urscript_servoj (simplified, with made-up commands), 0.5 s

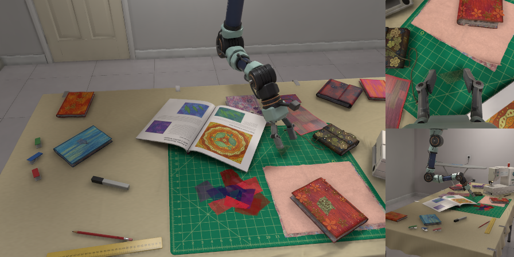R joints -10 -16 118 15 -67 155, 356 123 45, 51 34 -79, 56 -83 0, 60. Torso joints 262. Camera 1079 -250 750, -76 5 -65, 8 100 -1
servoj([-0.1806, -0.2832, 2.0570, 0.2684, -1.1690, 2.7001])
rq_move(96)
set_torso([0.262])

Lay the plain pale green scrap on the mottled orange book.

servoj([-0.1770, -0.2859, 2.0108, 0.2716, -1.1262, 2.6929])
rq_move(184)
